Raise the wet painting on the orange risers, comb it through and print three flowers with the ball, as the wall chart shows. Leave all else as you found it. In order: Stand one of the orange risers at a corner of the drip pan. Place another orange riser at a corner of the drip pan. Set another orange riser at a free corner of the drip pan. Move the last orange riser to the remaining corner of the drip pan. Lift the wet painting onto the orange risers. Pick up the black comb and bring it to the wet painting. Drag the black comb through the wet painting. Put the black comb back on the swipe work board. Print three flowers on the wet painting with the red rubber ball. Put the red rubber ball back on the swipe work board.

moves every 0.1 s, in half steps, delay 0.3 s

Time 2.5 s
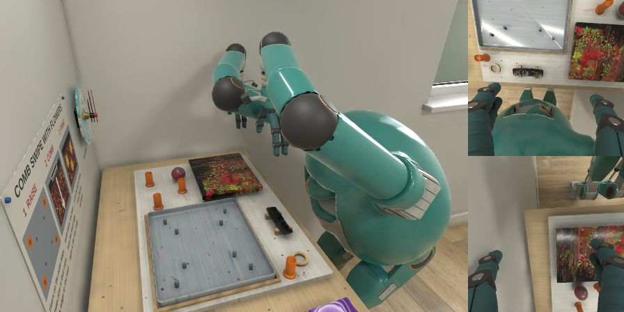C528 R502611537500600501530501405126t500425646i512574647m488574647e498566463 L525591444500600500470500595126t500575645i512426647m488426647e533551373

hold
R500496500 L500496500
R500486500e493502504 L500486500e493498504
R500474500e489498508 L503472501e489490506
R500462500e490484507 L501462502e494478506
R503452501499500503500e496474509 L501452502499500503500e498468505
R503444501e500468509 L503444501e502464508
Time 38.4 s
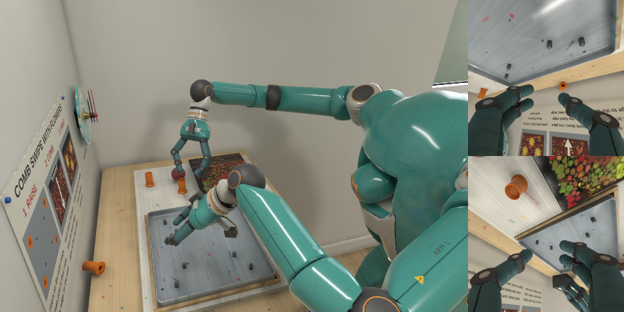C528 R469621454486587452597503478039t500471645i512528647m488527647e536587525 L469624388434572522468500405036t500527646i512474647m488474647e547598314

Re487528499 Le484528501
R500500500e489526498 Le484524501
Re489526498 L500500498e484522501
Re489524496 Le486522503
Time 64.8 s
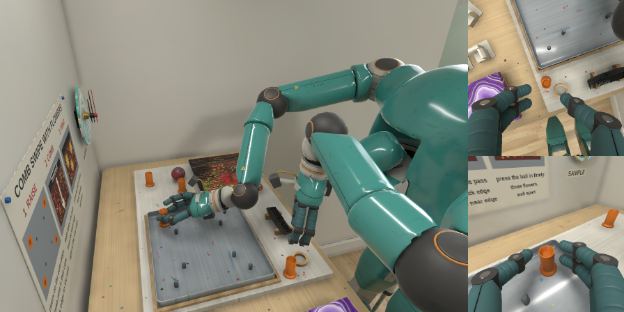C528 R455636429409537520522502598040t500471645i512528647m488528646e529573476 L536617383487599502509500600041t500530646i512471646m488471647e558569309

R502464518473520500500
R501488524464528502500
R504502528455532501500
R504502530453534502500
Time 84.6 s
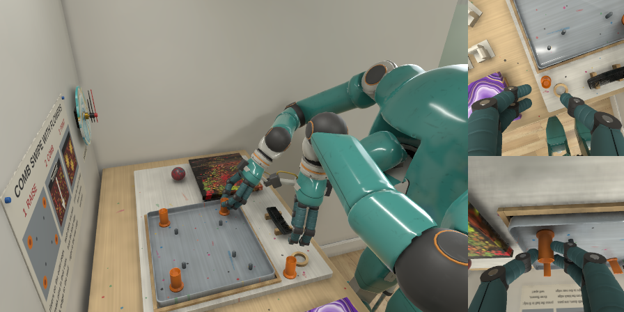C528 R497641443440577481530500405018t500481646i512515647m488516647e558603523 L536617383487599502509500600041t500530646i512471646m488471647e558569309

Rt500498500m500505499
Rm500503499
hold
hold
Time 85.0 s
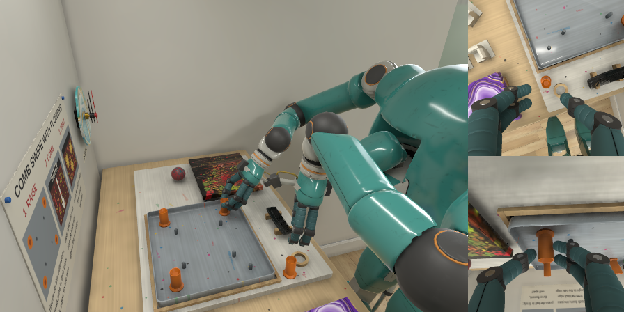C528 R497641443440577481530500405028t500476646i512521647m488521647e558603523 L536617383487599502509500600041t500530646i512471646m488471647e558569309

hold
R500480500t500492500i500508500m500508500 L501516506
R500458502t500484500i500516500m500516500 L500534510
R499436504t500477500i500523500m500523500 L501538512
R497426513499502496500t500474500i500526500m500526500 L500532510
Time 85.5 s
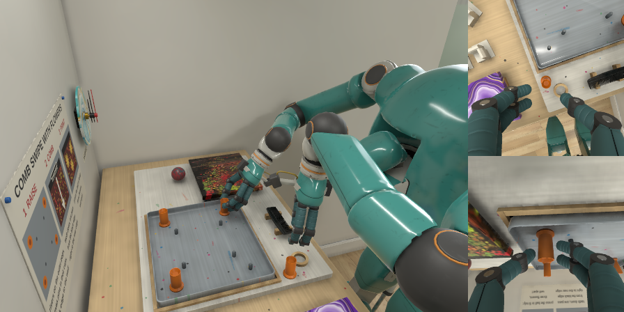C528 R497641443440578481530500405031t500476646i512523647m488524647e557602523 L536617383486599502509500600041t500530646i512471646m488471647e558570310

R485442546497508486500t500475500i500528500m500525500 L499520506
R476470581495512475500t500472499i500528499m500525500
R470488600493514469500t500481499i500516500m500520499
R469496605493516469500i500510499
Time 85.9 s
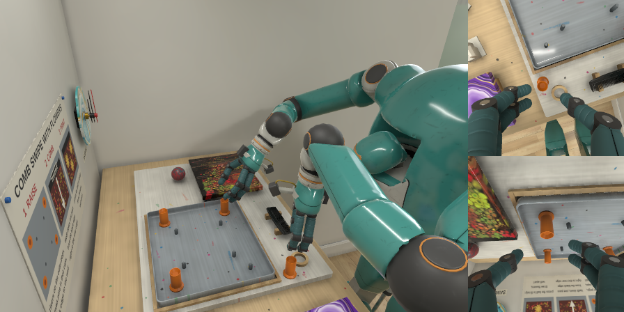C528 R497628444440578481529500404075t500453646i512545647m488546647e555596524 L536624385487599501509500600041t500530646i512471646m488471647e557573311

R469500605495516468500t500496499
R469500605495516468500
R469500605493516469500t500499500i500501500
R469500605493516469500
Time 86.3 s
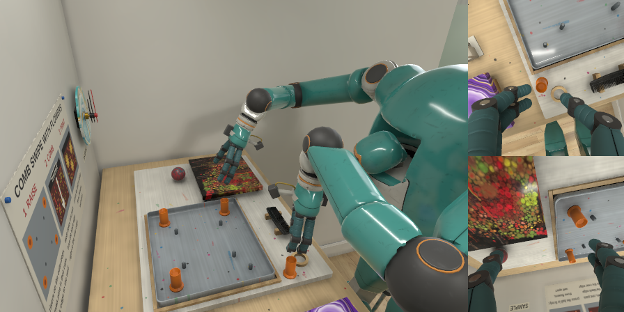C528 R491624467458589483516489402126t500426646i512572647m488573646e560584536 L536625385487599502509500600041t500530646i512471646m488471647e557574312

R469500605493516469500
R469504605496516470500
R473514596496514472500
R479526582495512475500
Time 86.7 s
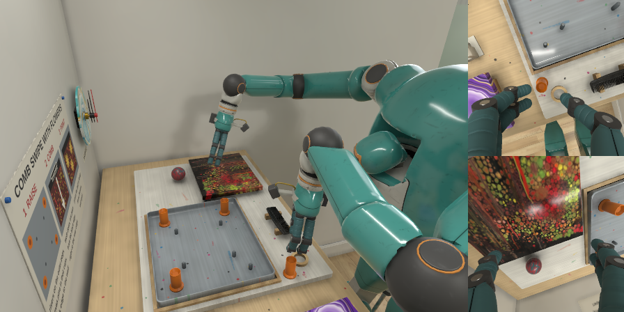C528 R485624490479596481501481402126t500424645i512574647m488574646e560579538 L536625385486599502509500600041t500530646i512471646m488471647e557574311

R486534550499508484500
R494536520
R499522504
hold
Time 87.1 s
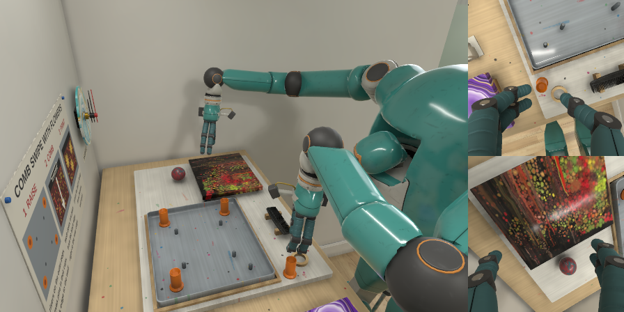C528 R480628510497597477487477404126t500425645i512574647m488574646e555578534 L536625385487599501509500600041t500530646i512471646m488471647e557574311

R500500500
hold
L500502500
L500512498
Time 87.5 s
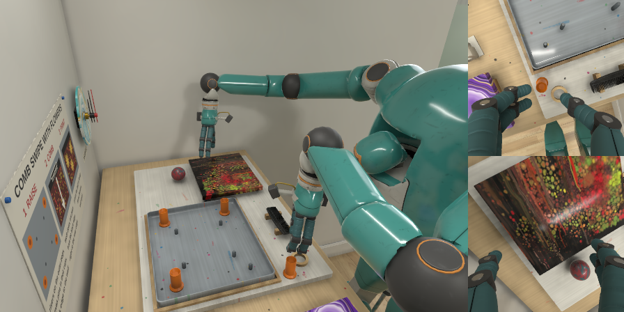C528 R480632511497598478487478403126t500425645i512574647m488574646e555579534 L536625385486599502509500600041t500530646i512471646m488471647e557574312

L499526494
L496540493
L496548493t500495500i500504500m500504500
L497546495m500505500
L499536496i500505500
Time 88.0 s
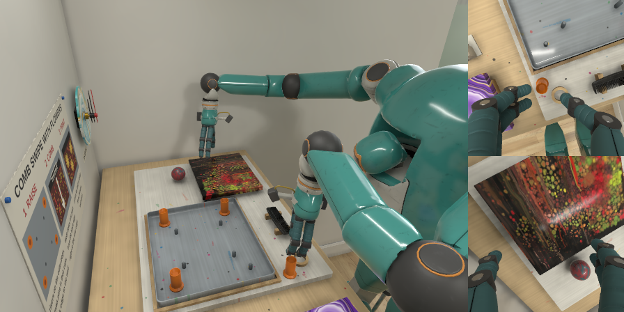C528 R480632511497598478486478403126t500425645i512574647m488574646e555579534 L535629384487599501509500600041t500530646i512471646m488471647e559577311

L500528500t500497500i500502500
L500520500t500494498i500504499m500504499
L500512500t500500499i500501500m500501500
Lt500502500
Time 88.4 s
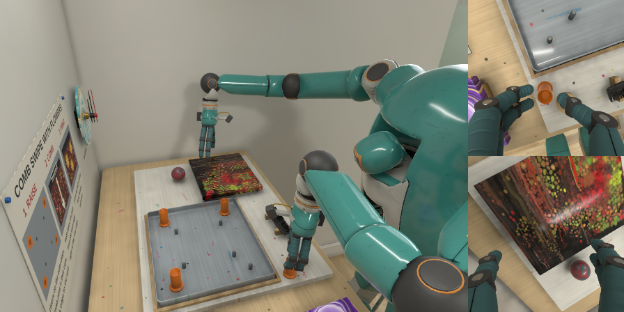C528 R480632511497598478486478403126t500425645i512574647m488574646e555579534 L535638383487599501509500600032t500525646i512475646m488476647e560581310

hold
Lt500497501i500503500m500504500
Li500504500m500505500
Lt500496500i500504500m500505500
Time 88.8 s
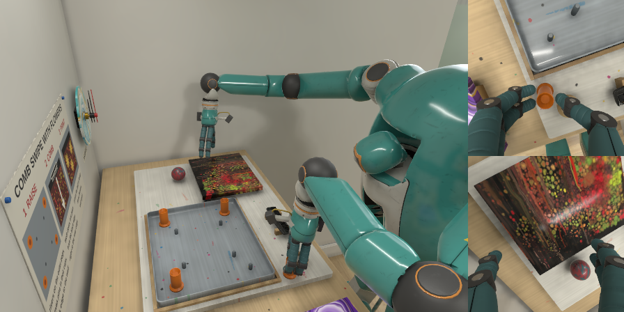C528 R480632511497598478486478403126t500425645i512574647m488574646e555579534 L535641383487599501509500600030t500524645i512476646m488477646e561582310

Lt500495500i500504500m500505500
Lt500495500i500504500m500505500
Lt500495500i500504500m500505500
Lt500501500i500504501m500500499
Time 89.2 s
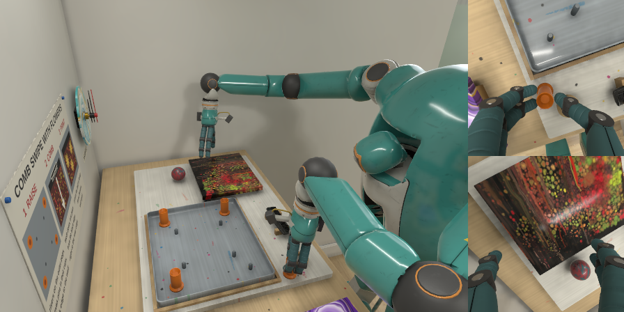C528 R480632511497598478486478403126t500425645i512574647m488574646e555579534 L535641383487599501509500600022t500520645i512480646m488482647e561582310

Li500504500m500500499
Lt500497499i500501500m500503499
Lt500491498i500502499m500506499
Lt500490497
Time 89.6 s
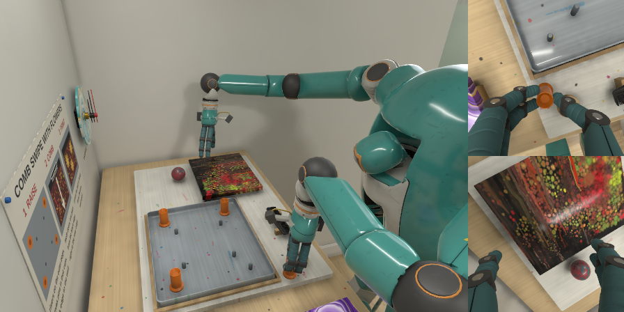C528 R480632511497598478486478403126t500425645i512574647m488574646e555579534 L535641384487599501509500600018t500519646i512484647m488483647e561582310

Li500504498m500507498
Lt500492497i500505498
Lm500508497
hold
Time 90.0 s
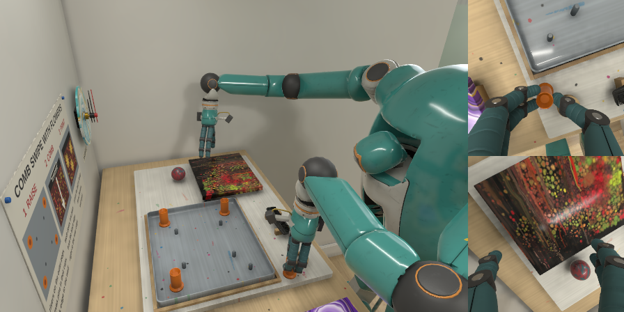C528 R480632511497598478486478403126t500425645i512574647m488574646e555579534 L535641384487599501509500600015t500516646i512484647m488484647e561582310

L500498500
L500482500
L498460500
L494438501
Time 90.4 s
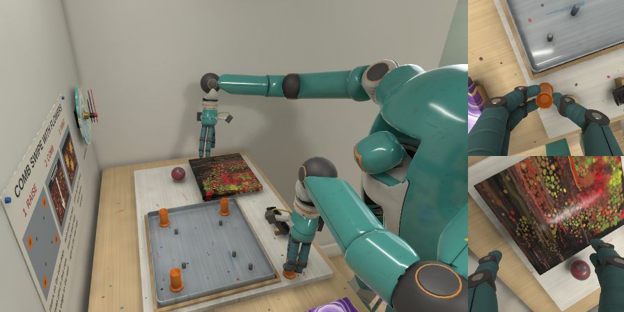C528 R480632511497598478486478403126t500425645i512574647m488574646e555579534 L535641383487599501509500600015t500516646i512484646m488484647e560582310

L482426502
L450444504500504500500
L418472509500506500500
L407498514500508500500
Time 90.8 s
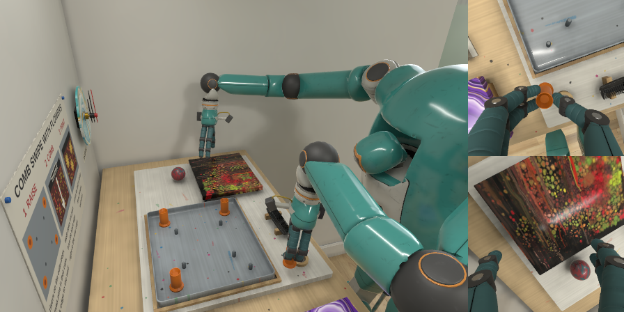C528 R480631511497598478486478403126t500425645i512574647m488574646e555579534 L533628384486599502509500600015t500516646i512484646m488484647e558575311

L415516512500508500500
L448528507t500491497i500506498m500509497
L480532502
L496522499t500490496i500507497m500510496
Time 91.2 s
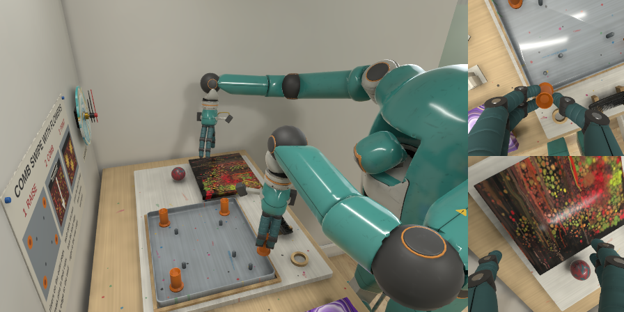C528 R480632511497598478486478403126t500425645i512574647m488574646e555579534 L515626386487599502514500599015t500516646i512484646m488484647e553573317

R500500500
L500500500500500502500t500492497i500505498m500509497
Li500504499m500507498
L502502500
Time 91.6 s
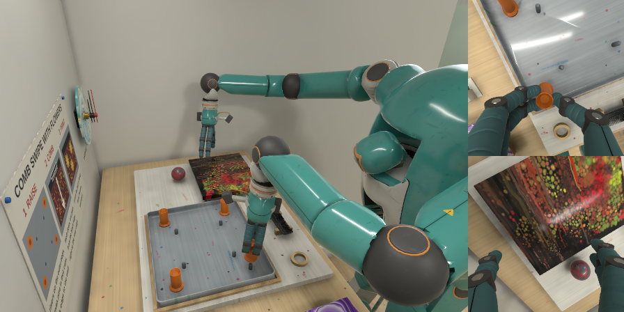C528 R480632511497598478486478403126t500425645i512574647m488574646e555579534 L512631386487599502514500599014t500516646i512485646m488485646e553575319

L500512500
L500524500500500498500t500493497m500508497
L500526500
L500520498
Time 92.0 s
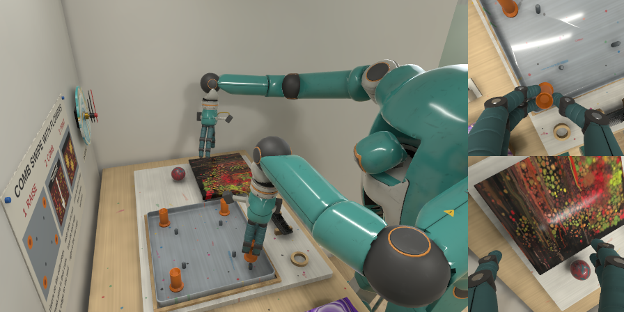C528 R480632511497598478486478403126t500425645i512574647m488574646e555579534 L512632386486599502514500599015t500516646i512484646m488484647e553576318

L500518500
L500518500
L500516500
L500512500t500494498i500503499m500506498
